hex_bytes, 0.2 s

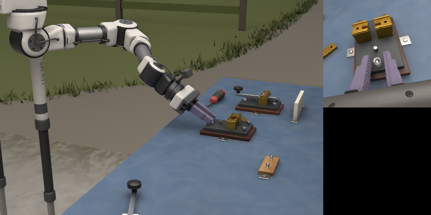R 148 485 1389, 79 53 -31, -37 1 -93, 22. Base. Camera 1375, 0 31 95, 100 0 0

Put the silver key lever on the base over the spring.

88580D7AF800800800ABD800800800
